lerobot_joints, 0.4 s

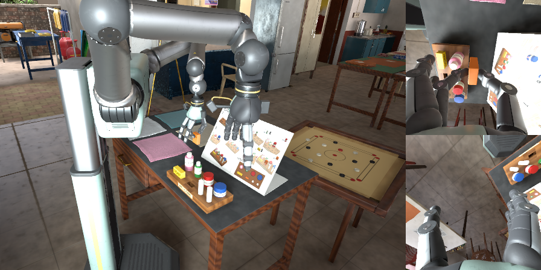R joints -1 138 10 109 -76 47 31, 410 -435 1219, 0 0 -100, 0 100 0, 126, tips 0 -75 145, 23 74 147, 0 74 147, -23 74 147. L joints 114 29 -107 138 -71 10 49, 347 103 993, 0 0 -100, 86 52 0, 12, tips 0 15 145, 23 -77 145, 0 -14 147, -23 -78 145. Torso joints 752. Base. Camera 230 -1044 1565, 11 89 -45, 99 -11 4
{"right_j1.pos": -1.4, "right_j2.pos": 138.1, "right_j3.pos": 10.1, "right_j4.pos": 109.4, "right_j5.pos": -76.4, "right_j6.pos": 47.1, "right_j7.pos": 30.6, "right_grip.pos": 100, "right_thumb_x.pos": 0.0, "right_thumb_y.pos": -75.3, "right_thumb_z.pos": 145.1, "right_index_x.pos": 23.0, "right_index_y.pos": 73.6, "right_index_z.pos": 146.7, "right_middle_x.pos": 0.0, "right_middle_y.pos": 73.6, "right_middle_z.pos": 146.7, "right_ring_x.pos": -23.0, "right_ring_y.pos": 73.6, "right_ring_z.pos": 146.7, "left_j1.pos": 114.0, "left_j2.pos": 28.7, "left_j3.pos": -107.4, "left_j4.pos": 137.9, "left_j5.pos": -70.7, "left_j6.pos": 9.7, "left_j7.pos": 48.7, "left_grip.pos": 9, "left_thumb_x.pos": 0.0, "left_thumb_y.pos": 15.4, "left_thumb_z.pos": 144.6, "left_index_x.pos": 23.0, "left_index_y.pos": -77.2, "left_index_z.pos": 145.1, "left_middle_x.pos": 0.0, "left_middle_y.pos": -14.2, "left_middle_z.pos": 146.6, "left_ring_x.pos": -23.0, "left_ring_y.pos": -78.0, "left_ring_z.pos": 145.3, "t1.pos": 752.4, "forward.pos": 0.0, "left.pos": 0.0, "turn_left.pos": 0.0}

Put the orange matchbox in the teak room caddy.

{"right_j1.pos": -1.4, "right_j2.pos": 138.0, "right_j3.pos": 10.1, "right_j4.pos": 109.5, "right_j5.pos": -76.4, "right_j6.pos": 47.1, "right_j7.pos": 30.6, "right_grip.pos": 100, "right_thumb_x.pos": 0.0, "right_thumb_y.pos": -75.3, "right_thumb_z.pos": 145.1, "right_index_x.pos": 23.0, "right_index_y.pos": 73.6, "right_index_z.pos": 146.8, "right_middle_x.pos": 0.0, "right_middle_y.pos": 73.6, "right_middle_z.pos": 146.8, "right_ring_x.pos": -23.0, "right_ring_y.pos": 73.6, "right_ring_z.pos": 146.8, "left_j1.pos": 112.1, "left_j2.pos": 16.1, "left_j3.pos": -103.2, "left_j4.pos": 133.3, "left_j5.pos": -70.4, "left_j6.pos": 10.3, "left_j7.pos": 57.6, "left_grip.pos": 0, "left_thumb_x.pos": 0.0, "left_thumb_y.pos": 7.1, "left_thumb_z.pos": 141.3, "left_index_x.pos": 23.0, "left_index_y.pos": -78.0, "left_index_z.pos": 145.0, "left_middle_x.pos": 0.0, "left_middle_y.pos": -0.3, "left_middle_z.pos": 140.7, "left_ring_x.pos": -23.0, "left_ring_y.pos": -78.3, "left_ring_z.pos": 145.0, "t1.pos": 752.4, "forward.pos": 0.0, "left.pos": 0.0, "turn_left.pos": 0.0}
